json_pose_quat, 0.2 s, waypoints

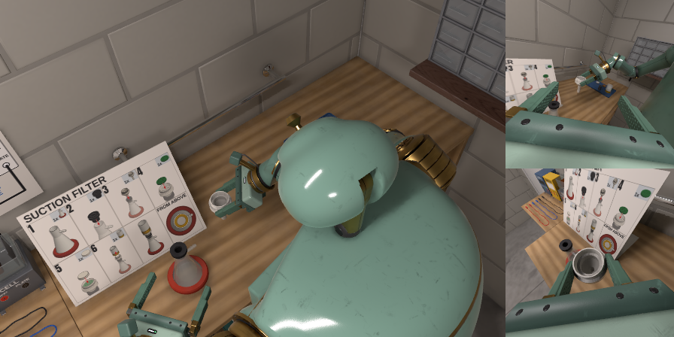R 432 -67 234, 56 54 -63, 70 -71 1, 56. L 290 176 341, 43 -90 -7, -90 -43 3, 110. Camera -132 327 1187, 47 -43 -77, -73 -68 -7
{"right": {"position": [0.432, -0.067, 0.234], "rotation": [0.158, -0.834, -0.343, -0.402], "gripper": 0.056}, "left": {"position": [0.290, 0.176, 0.341], "rotation": [0.371, 0.624, -0.381, 0.572], "gripper": 0.110}}

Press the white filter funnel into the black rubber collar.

{"right": {"position": [0.407, -0.025, 0.240], "rotation": [0.172, -0.822, -0.372, -0.396], "gripper": 0.051}}
